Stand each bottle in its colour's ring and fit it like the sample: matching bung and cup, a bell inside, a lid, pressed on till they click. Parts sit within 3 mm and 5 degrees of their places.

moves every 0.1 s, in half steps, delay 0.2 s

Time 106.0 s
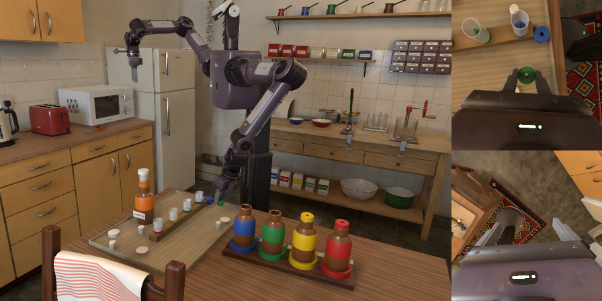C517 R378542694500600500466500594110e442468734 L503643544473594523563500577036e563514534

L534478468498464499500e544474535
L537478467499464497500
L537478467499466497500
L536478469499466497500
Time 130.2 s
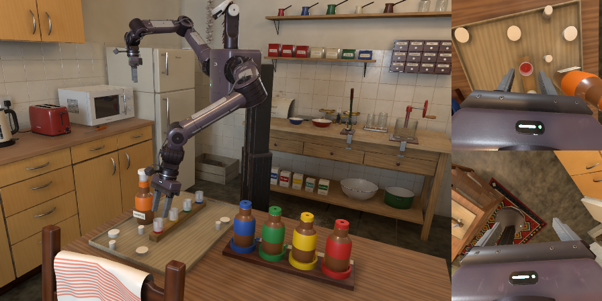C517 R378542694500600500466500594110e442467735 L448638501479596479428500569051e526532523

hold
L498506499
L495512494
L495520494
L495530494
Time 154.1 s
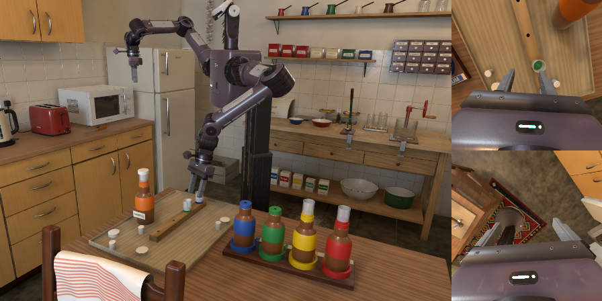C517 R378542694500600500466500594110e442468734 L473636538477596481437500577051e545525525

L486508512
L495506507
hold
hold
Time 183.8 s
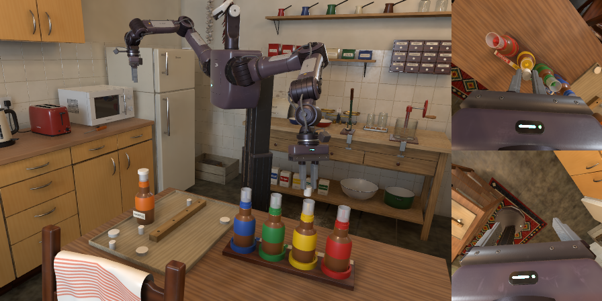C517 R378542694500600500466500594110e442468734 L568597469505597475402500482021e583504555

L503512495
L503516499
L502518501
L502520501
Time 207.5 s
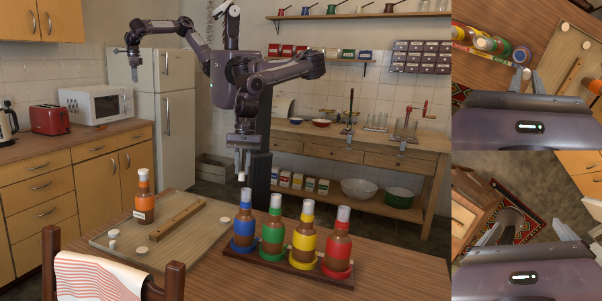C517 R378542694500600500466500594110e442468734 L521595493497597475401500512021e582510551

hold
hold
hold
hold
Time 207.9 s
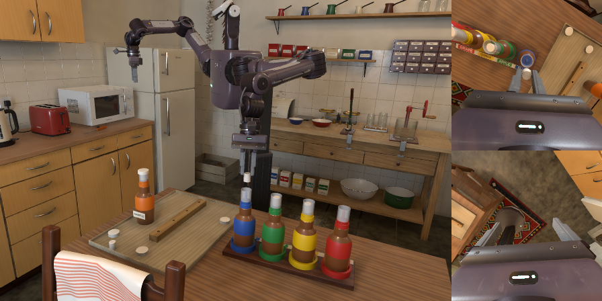C517 R378542694500600500466500594110e442468734 L523595491497597474401500511021e582510551

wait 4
L501500503
hold
hold
L501504498
L501508491
L500512483
L497514476
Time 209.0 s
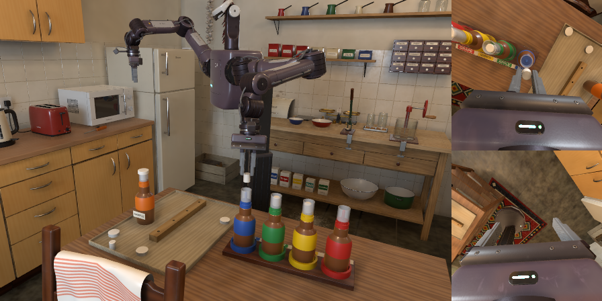C517 R378542694500600500466500594110e442468734 L523596490497596474401500512021e582510551

L498512479
L500510486
L502512494
L503516499
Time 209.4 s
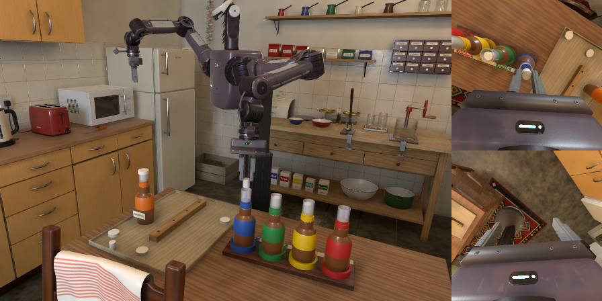C517 R378542694500600500466500594110e442468734 L522598485497597474401500512021e579510548

L502520501
L501520503
L501520503
L499516502
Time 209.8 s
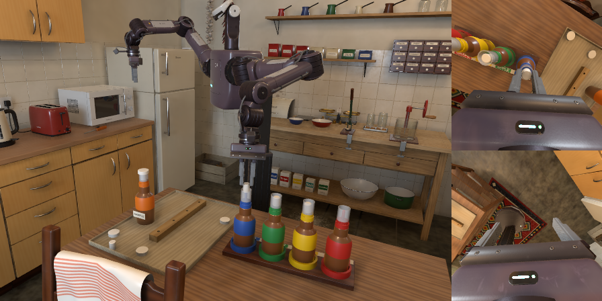C517 R378542694500600500466500594110e442468734 L522602485497597474401500512021e578511547

hold
hold
hold
L503502502500500500513
hold
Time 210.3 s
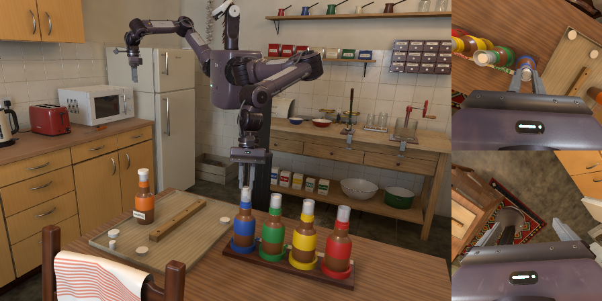C517 R378542694500600500466500594110e442468734 L522604485497597474401500512021e578511546

hold
hold
hold
hold
L501496503
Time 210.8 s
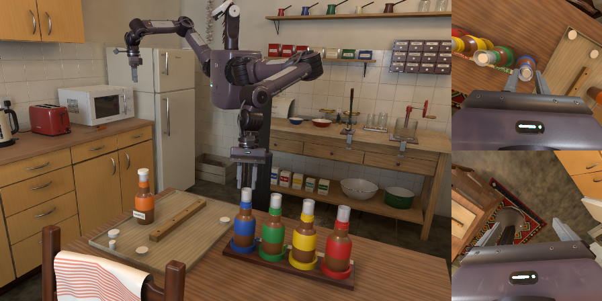C517 R378542694500600500466500594110e442468734 L522604485497597474401500512034e578511546

L501486503
L496476502
L483468503e496504495
L464478502500502500500e485510483
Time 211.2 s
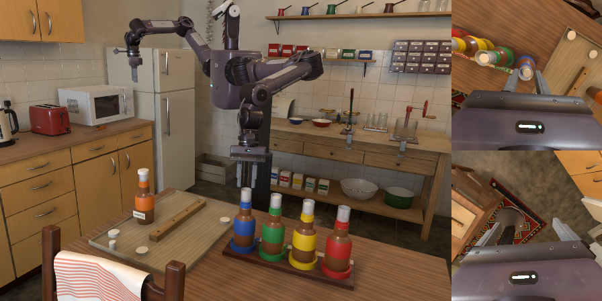C517 R378542694500600500466500594110e442468734 L522602485497597474401500511034e578511546

L441498501500506500500e468510468
L422516500497512501506e455518456
L408526499497518501500
L401526499496522502500
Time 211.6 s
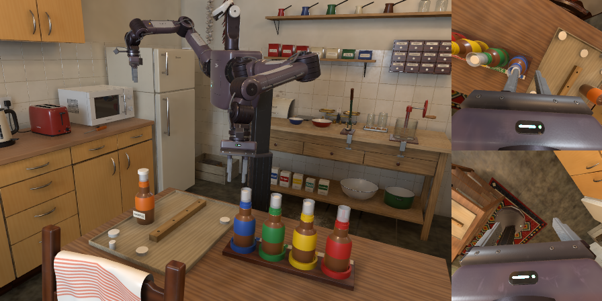C517 R378542694500600500466500594110e442468734 L509600484496596474401500516034e572514540

L401530502497524501500
L401526502496524502500
L398526502496526502500
L400526501496526502500
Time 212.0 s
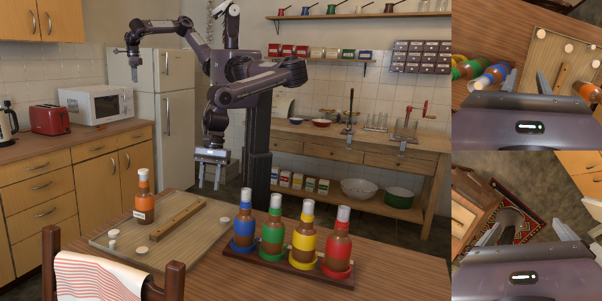C517 R378542694500600500466500594110e442467734 L489606484491596473405500532040e562516532

L400528501496524502500
L400528501496524502500
L398526502496524502500
L401526502496524502500
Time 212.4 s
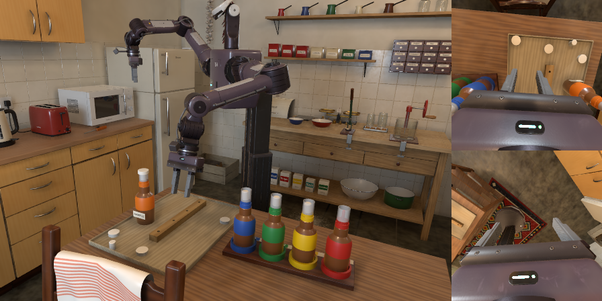C517 R378542694500600500466500594110e442467734 L463613483484595473414500551040e541523524

L400526501496526502500
L400526501498526503500
L400526504497524505500
L406526503495522504500
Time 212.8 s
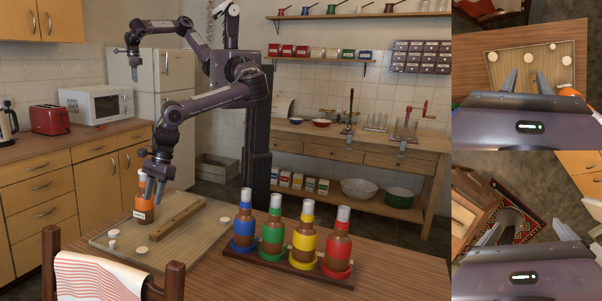C517 R378542694500600500466500594110e442467734 L443618483479594475424500565040e527528523

L413522503498518503500
L426518502499512502500e417512521
L441514501499508502500
L458508500
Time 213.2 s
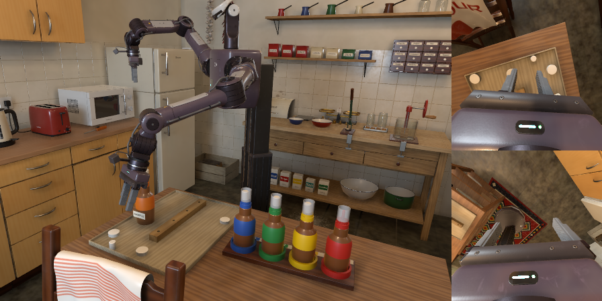C517 R378542694500600500466500594110e442467734 L422624483473594478435500576040e509534525

L476508503
L489504502
hold
hold
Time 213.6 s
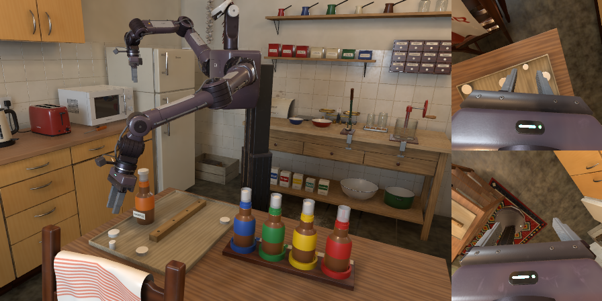C517 R378542694500600500466500594110e442468735 L413626482472593478437500578040e497536529

hold
hold
R503506502 L502504504
R503518502e497516491 L502516504e492516504
R503536502e495534489 L502534501e492534502
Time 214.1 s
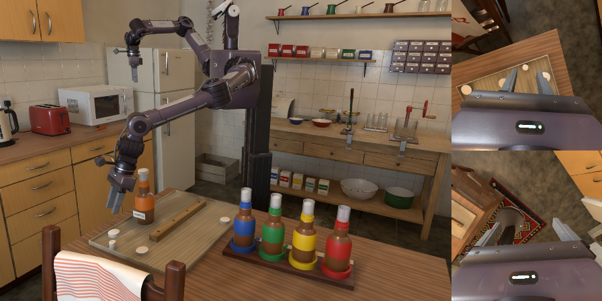C517 R378542694500600500466500594110e442468734 L414626482472593478437500578040e497536529

R501548503e494542491 L502546501e491544503
R501552503e493542493 L501550503e489544505
R503550502e493542495 L502550504e489544505
R503542502e496538492 L503542502e493542503
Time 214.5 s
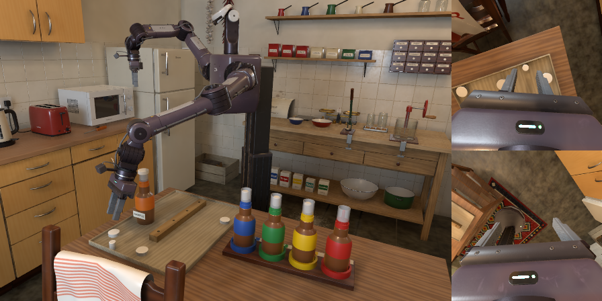C517 R378550694500600500466500594110e442477735 L413634482472593478437500578040e496545529

R503534502e498534489 L503532502e494538501
R503524502e499528487 L503522502e497530501
hold
hold
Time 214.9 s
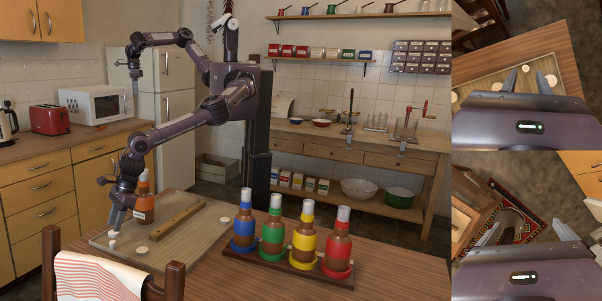C517 R378558694500600500466500594110e442484735 L414643483472593478437500578040e496552529

hold
hold
hold
L500510500
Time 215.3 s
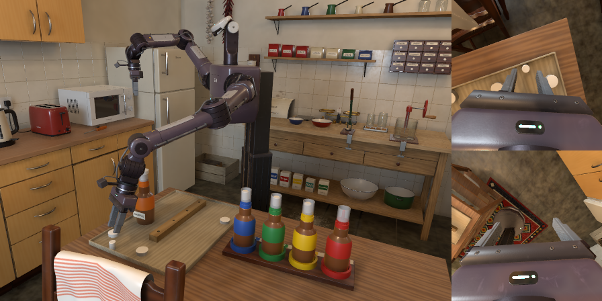C517 R378559694500600500466500594110e442485734 L414643482472593478437500578040e497553529

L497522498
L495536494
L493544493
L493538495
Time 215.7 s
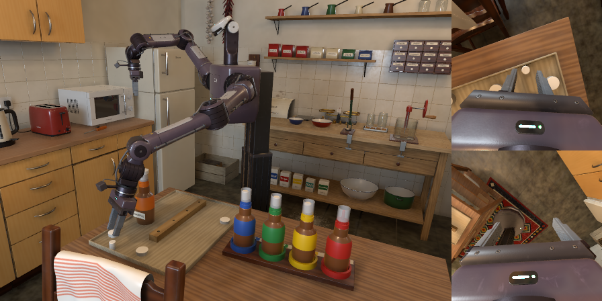C517 R378559694500600500466500594110e442485734 L413648481472593478437500578040e493556531

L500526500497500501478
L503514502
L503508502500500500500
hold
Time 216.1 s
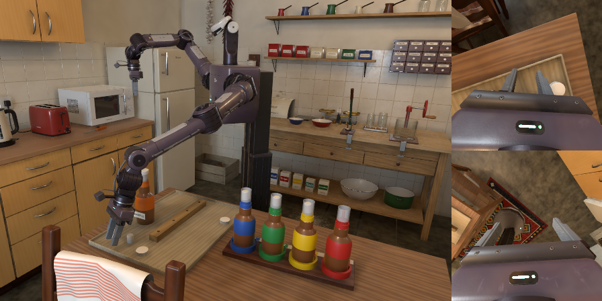C517 R377559694500600500466500594110e442485734 L411654480472593477437500578040e489559534

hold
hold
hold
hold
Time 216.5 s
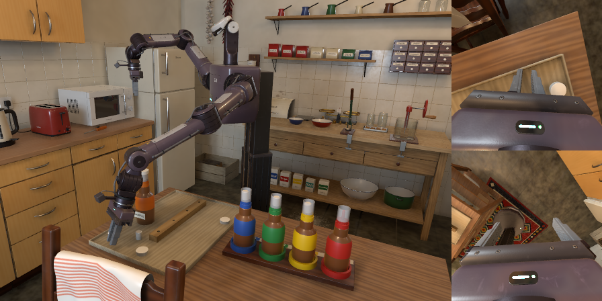C517 R378559694500600500466500594110e442485734 L411655480472593477437500578018e488560535

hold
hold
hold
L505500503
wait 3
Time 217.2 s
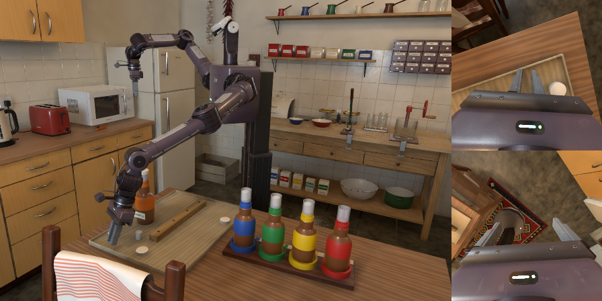C517 R378559694500600500466500594110e442485734 L412655481472593477437500578018e488560534

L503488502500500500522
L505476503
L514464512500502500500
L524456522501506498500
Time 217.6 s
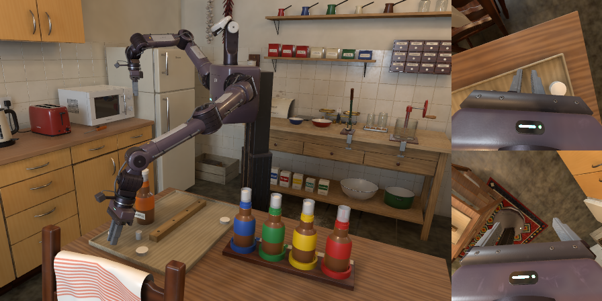C517 R378559694500600500466500594110e442485734 L412654480472593477437500578018e489559534

L536466532502518497500
L545484541505530493500
L551492545506534492500
L550494547506534492500
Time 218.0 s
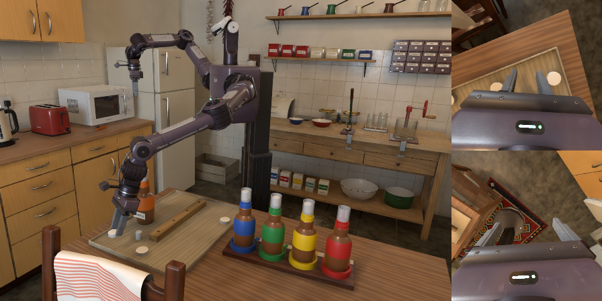C517 R378559694500600500466500594110e442485734 L416646485472594480443500582040e500554528

L548496543503530492500
L543498540502526494500
L531498529502516497500
L519500515
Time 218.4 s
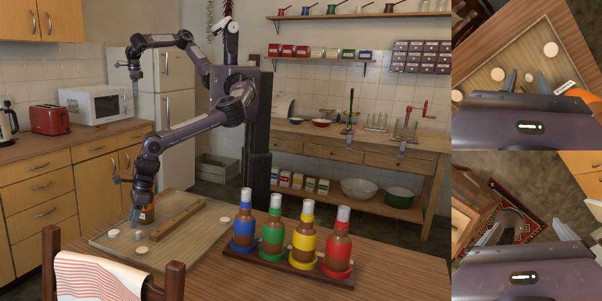C517 R378559694500600500466500594110e442485734 L428644495474596490467501594040e513549524

L509500508
L504500505501500498500
hold
hold
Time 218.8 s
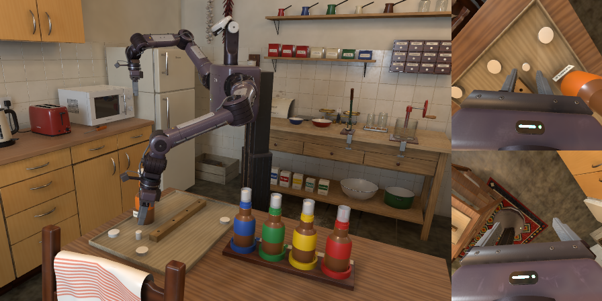C517 R378559694500600500466500594110e442485734 L432644498475596492472500596040e515549523

hold
L498510499
L494522498
L491536499
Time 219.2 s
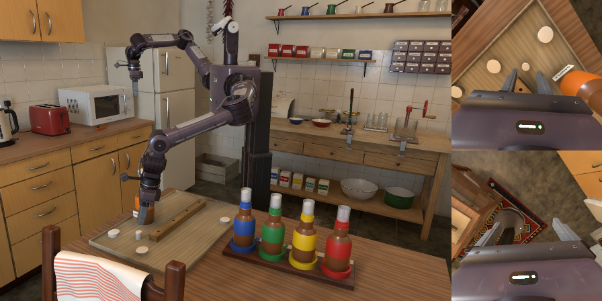C517 R378559694500600500466500594110e442485734 L432644498475597493472500596040e515549523

L490544498
L494538498
L497526501499500502478
L502516501
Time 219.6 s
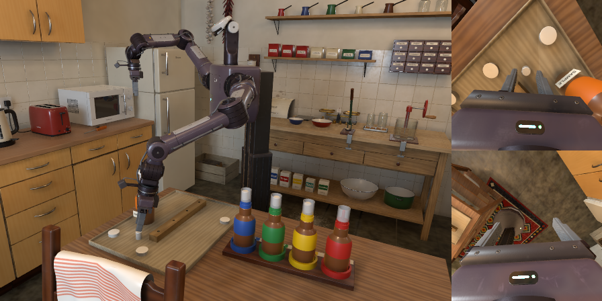C517 R378559694500600500466500594110e442485734 L429652497476597493472500596040e510553525

L503508502
hold
hold
hold
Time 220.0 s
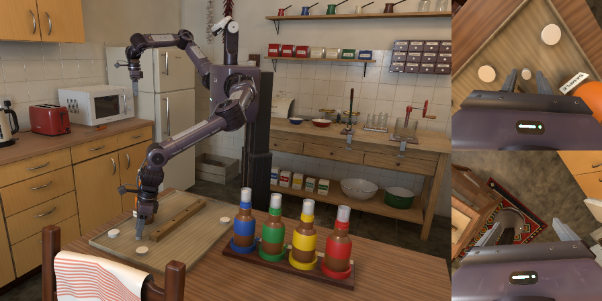C517 R378559694500600500466500594110e442485734 L429655497475597493472500596040e509554525

hold
hold
hold
hold
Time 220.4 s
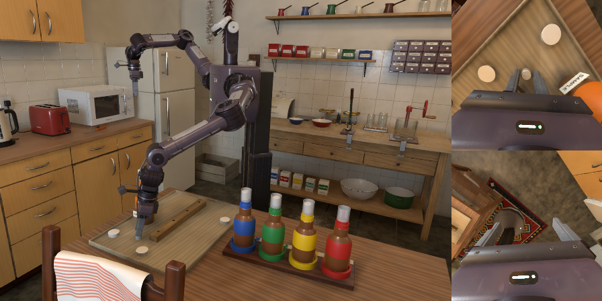C517 R378559694500600500466500594110e442485734 L429655497475597493472500596021e509554525

L502490501
L504476501
L513458499
L528446495
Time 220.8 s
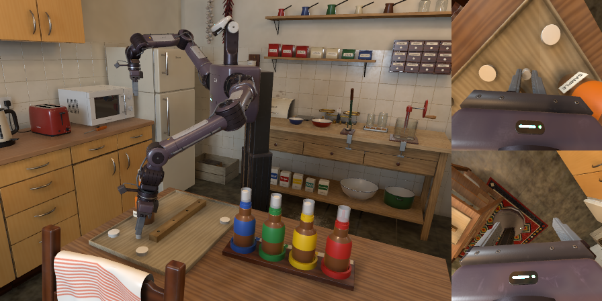C517 R378559694500600500466500594110e442485734 L429653497475597493472500596021e510553525

L555446484500496500500
L578450476500492500500
L590454472500486500500
L593456472500482500500
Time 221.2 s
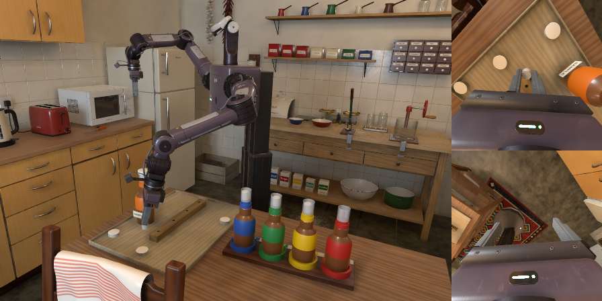C517 R378559694500600500466500594110e442485734 L438642494475597492470500595021e519548523

L593456472501478498500
L592456473501474498500
L593456472500474500500
L593456472500474500500
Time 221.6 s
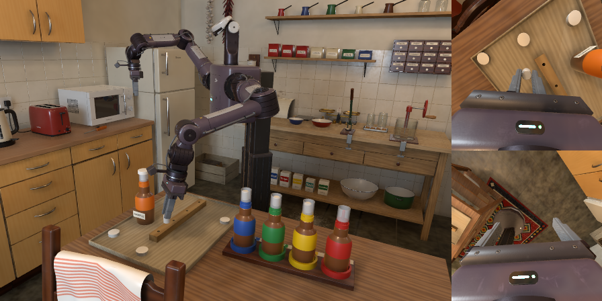C517 R378559694500600500466500594110e442485734 L461630487477597488453500588021e542541524

L594454473500474500500e566484521
L594454473500474500500e561490525
L593456472500474500500
L593456472500472500500
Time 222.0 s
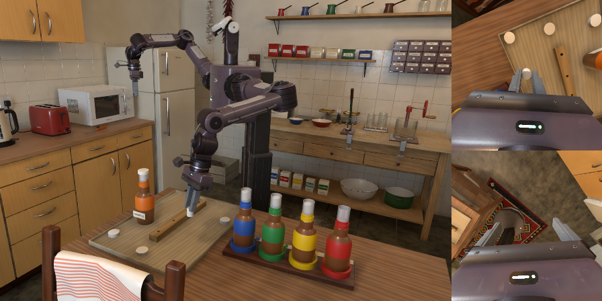C517 R378559694500600500466500594110e442485734 L480621481479596484438500579021e554537528

L593456472501472498500
L594456473501474498500
L594456473500474500500e537480528
L597458472500474500500e529462528
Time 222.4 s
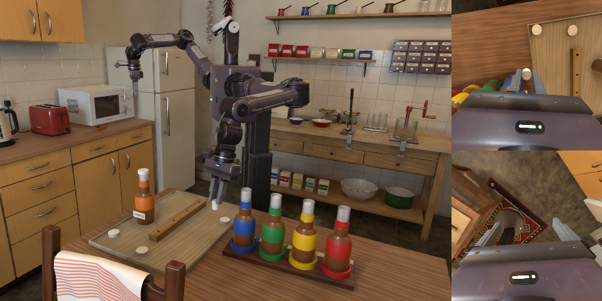C517 R378559694500600500466500594110e442485734 L500611475483597480423500564021e566534535

L598460475500474500500e522450528
L596462477500474500500e519460525
L598466478500472500500e518460527
L603472481498472499500e514464525
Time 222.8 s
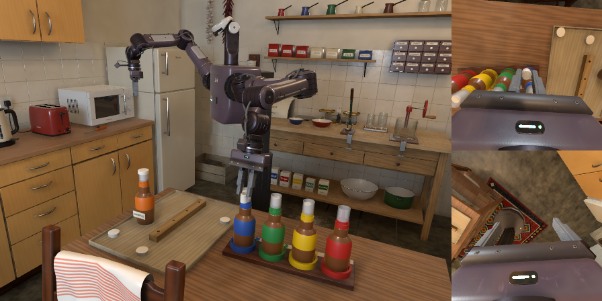C517 R378559694500600500466500594110e442486734 L522602468488597477412500547021e574527542

L605476485498472499500
L606480488500472500500
L608488492500474500500
L608492495498474499500
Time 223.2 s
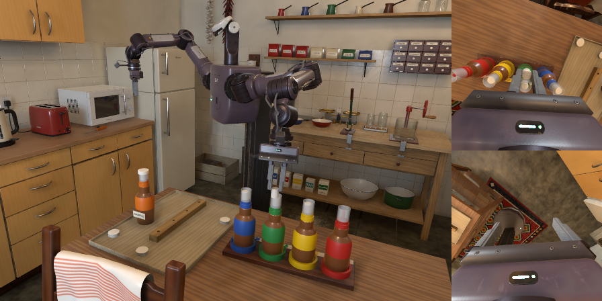C517 R378559694500600500466500594110e442485734 L545595464493597475404500527021e578520549

L609496498498474499500e513498516
L608500499500476500500e509502511
L600504504500482500500e507502507
L590506504500488500500
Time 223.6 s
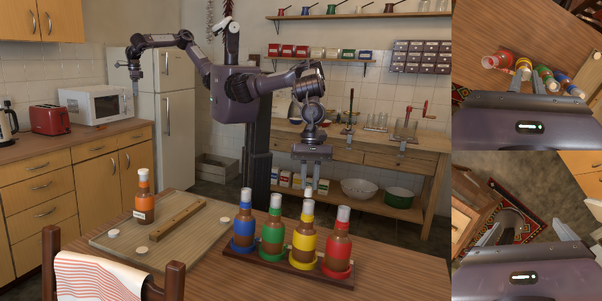C517 R378559694500600500466500594110e442485734 L572594463499597474400500505021e582518554

L575506504500492500500
L558504504
L538502505
L524502504
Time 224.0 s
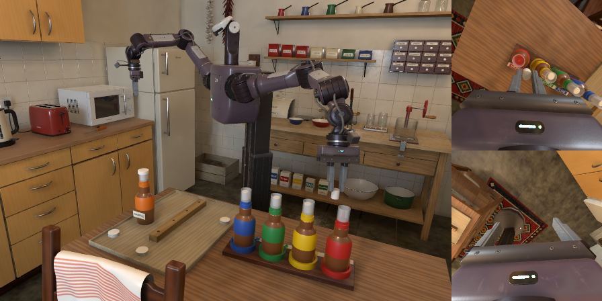C517 R378559694500600500466500594110e442485734 L589595463500597474400499498021e582519555

hold
L503500502
hold
hold
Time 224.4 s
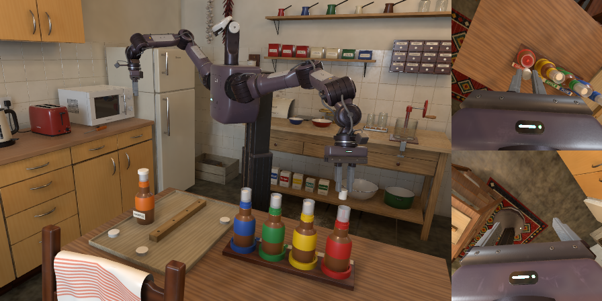C517 R378559694500600500466500594110e442485734 L592595463500597474400500498021e582519555

hold
hold
L501502503
L498502503
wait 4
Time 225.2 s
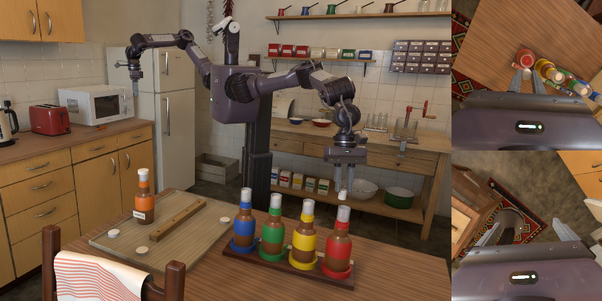C517 R378559694500600500466500594110e442485734 L591595463500597474400500498021e582519555

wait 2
L502504497
L501506491
L503510482
L502514477
L502514480
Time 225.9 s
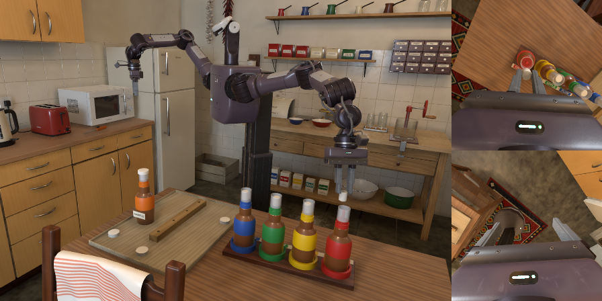C517 R378559694500600500466500594110e442485734 L591596462500597474400500498021e582519553

L502510487
L502510494
L503514499
L501520503
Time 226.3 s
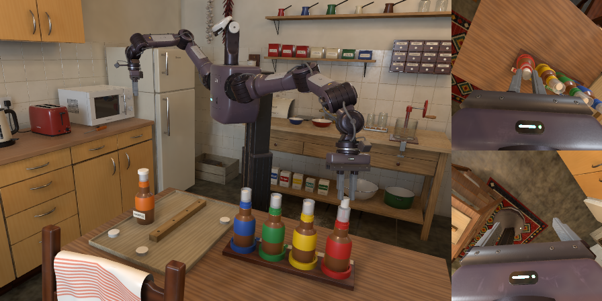C517 R378559694500600500466500594110e442485734 L592599457500597474400500498021e578521548

L501522503
L499520502
L502516501
hold
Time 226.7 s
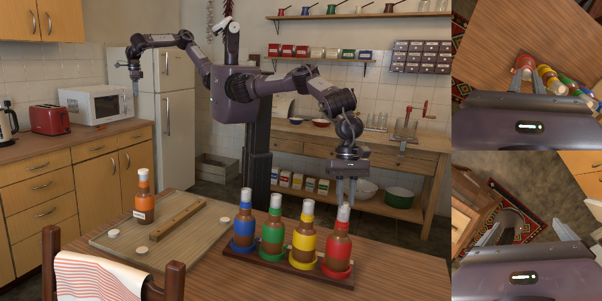C517 R378559694500600500466500594110e442485734 L592603457500597474400500498021e578523547

L502502504
hold
hold
hold
